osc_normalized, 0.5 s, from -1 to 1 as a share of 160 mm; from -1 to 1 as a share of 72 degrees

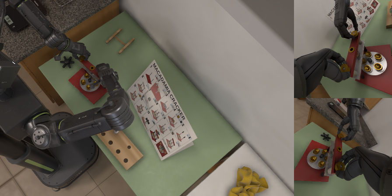R 432 -65 167, 1 -1 -100, 34 94 -1, 22, tips 14 21 104, 21 56 105, 5 55 105, -8 34 50, -17 33 45. L 417 79 166, 0 1 -100, -77 63 1, 21, tips 14 -22 104, 20 -56 105, 5 -57 105, -8 -33 50, -18 -33 45. Base. Camera 155 -612 1550, 25 21 -94, 74 -67 4

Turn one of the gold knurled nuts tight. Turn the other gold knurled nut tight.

[-0.003, 0.001, 0.001, 0.002, -0.001, -0.218, 0.82, 0.000, 0.000, 0.000, 0.000, 0.000, 0.000, 0.000, 0.000, 0.000, -0.005, 0.005, -0.011, -0.001, 0.007, -0.011, -0.003, 0.003, -0.001, 0.000, 0.000, -0.218, 0.83, -0.008, 0.002, 0.004, 0.000, 0.000, 0.000, 0.000, 0.000, 0.000, -0.005, -0.004, -0.016, -0.003, -0.007, -0.017, 0.000, 0.000, 0.000]
